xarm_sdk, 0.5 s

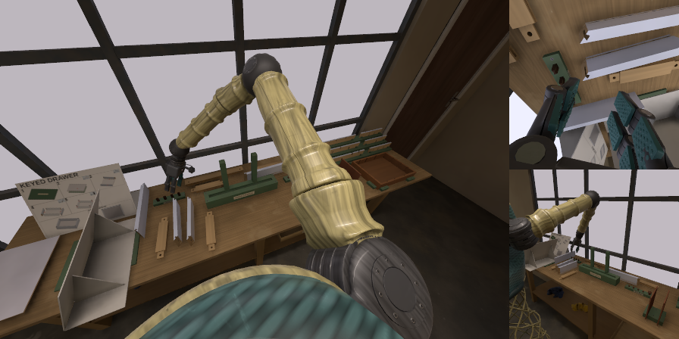R 835 -89 1007, 9 39 -92, -66 71 24, 51. Base. Head -39 43. Camera 115 -53 1671, 57 -45 -69, -62 -78 0
arm.set_servo_cartesian([834.5, -89.2, 1006.8, 165.4, 18.9, -142.0])
arm.set_gripper_position(385)
base.move(0.0, 0.0, 0.0)
head.move(-38.7, 43.2)

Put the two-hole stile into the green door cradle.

arm.set_servo_cartesian([880.2, -211.2, 947.3, 174.6, 20.6, -120.5])
arm.set_gripper_position(446)
